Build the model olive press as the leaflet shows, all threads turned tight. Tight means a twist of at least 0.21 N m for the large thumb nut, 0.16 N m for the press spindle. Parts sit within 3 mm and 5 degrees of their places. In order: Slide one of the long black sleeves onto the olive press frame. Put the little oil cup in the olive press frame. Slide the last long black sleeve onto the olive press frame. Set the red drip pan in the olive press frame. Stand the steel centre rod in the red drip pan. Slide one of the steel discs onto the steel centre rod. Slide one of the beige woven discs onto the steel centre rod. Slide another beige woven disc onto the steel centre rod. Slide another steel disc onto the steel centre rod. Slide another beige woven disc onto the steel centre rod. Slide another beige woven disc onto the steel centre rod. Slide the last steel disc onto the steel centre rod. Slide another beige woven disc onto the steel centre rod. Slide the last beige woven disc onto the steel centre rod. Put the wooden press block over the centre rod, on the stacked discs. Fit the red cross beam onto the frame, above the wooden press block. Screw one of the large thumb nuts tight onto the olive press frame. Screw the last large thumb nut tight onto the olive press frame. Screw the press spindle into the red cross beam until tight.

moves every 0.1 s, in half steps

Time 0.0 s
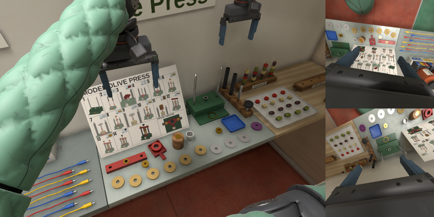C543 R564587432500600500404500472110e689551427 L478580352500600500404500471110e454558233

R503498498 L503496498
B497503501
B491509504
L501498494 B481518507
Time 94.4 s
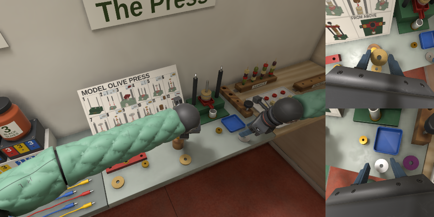C543 R580670391464587534569500573058e722592371 L514653381499587549600500502049e417586271

L569456604503478500500e583464623
L567456602503478500500e588468616
R499496496 L566456600503478500500
L565458602500476500500
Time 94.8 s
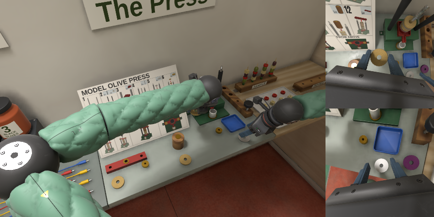C543 R580670391464587534569500573058e722593371 L528644403491587549598500518049e434578294

L563458603500476500500
L565458602502478499500e603484593
L561458597503480500500e604486584
L553464583503482500500e593496573
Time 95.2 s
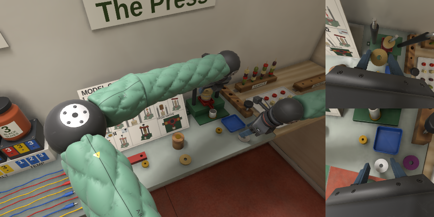C543 R580670391464587534569500573058e722592371 L541636425483587546594500533049e455573313

L541472564503486500500e578504559
L524480542503490500500e553506540
L514484525502494499500e537508529
L504490509
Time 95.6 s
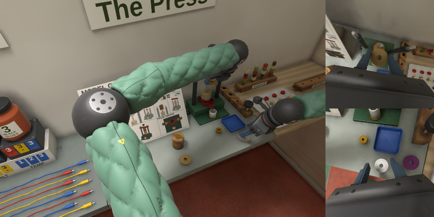C543 R580670391464587534569500573058e722592372 L546633434481587546592500540049e466572320

L501496502
hold
hold
R500508497 L486498528
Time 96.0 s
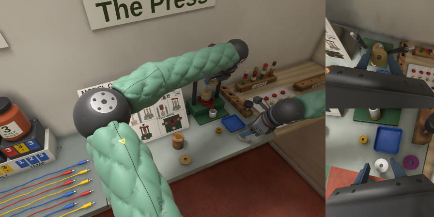C543 R580670391464587534569500573058e722592371 L547633434481587546592499539049e466572321

R499520496 L474500555
R499534496 L476506548
R498540497e488516514 L489508518
R499532496 L498510497501500502500
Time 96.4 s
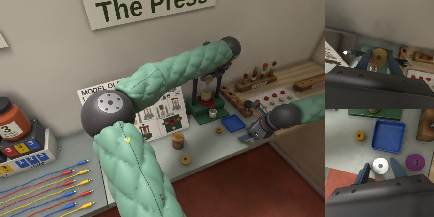C543 R580677391463587534569501573058e721595373 L543635443481587546592500539049e468576324

R500518493 L500510493
R501506494 L499516496e511516514
L500524497e511516514
L499540498
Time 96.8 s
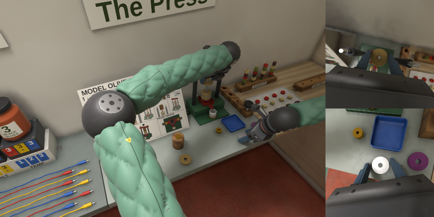C543 R580679391464587534569500573058e721596374 L543640442480587546592500539049e468576324

L499554498
L498554497
R498498497 L498544497
L499528496
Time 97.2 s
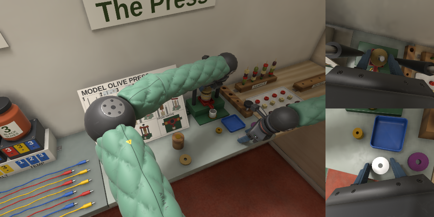C543 R580679391464587534569500573058e721596374 L543651442480587546592500540049e467582326

L500516497
hold
R499496498
L499498496
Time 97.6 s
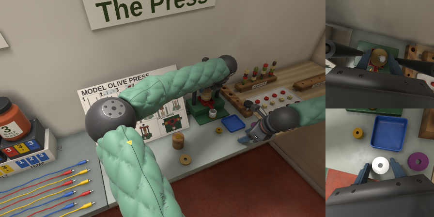C543 R580679391464587534569500573058e721596374 L543652442480587546592500539049e467583326

hold
R498498497502500499483 L499498496500500500510
L499498496500500500509
hold
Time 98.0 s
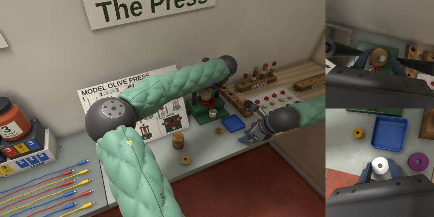C543 R580679391464587534569500573045e720596374 L543653442480587546592500539059e467583326

R500496497 L499496498
L499494496
R500496497500500500495 L505488484e508498504
R499494498 L506480465
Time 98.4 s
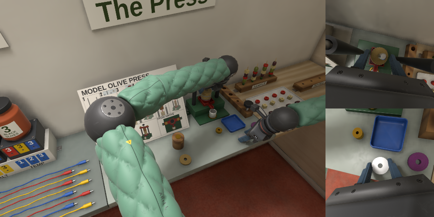C543 R580679391464587534569500573045e720596374 L544652440480587546592500539058e467582326

R497480500500502500500 L505470434
R490460507500504500500 L492466406500502500500
R472438529500508500500e470468510 L465474391500506500500e433482445
R454422555500514500500e447454520 L434490390500510500500e414492430
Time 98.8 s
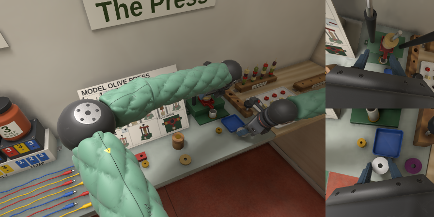C543 R576670395465587536572500570045e718592374 L540646422481586547593500537058e457577317

R438416574502520499500e429448526 L412506401499510498500e405508424
R434416582502524499500e421450528 L401516409499510498500e404522420
R434412588501524502500e418452527 L399520413497512500500e404526412
R435410587501524502500e415454524 L400520411498512501500e407528407
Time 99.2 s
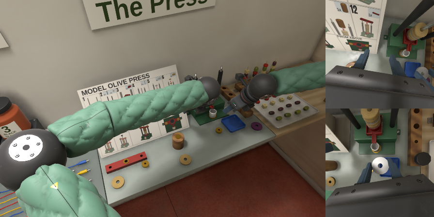C543 R563653413472587541582500557045e704581379 L520650403486587548596500529058e437578298

R437412583501524502500e411456525 L402516411500510500500e414532400
R439416579502524499500e409462522 L401516409500510500500e416536393
R443424571502520499500e414468520 L397518410498512501500e419540386
R454440555502514499500e429478516 L399520413498512501500e427544384
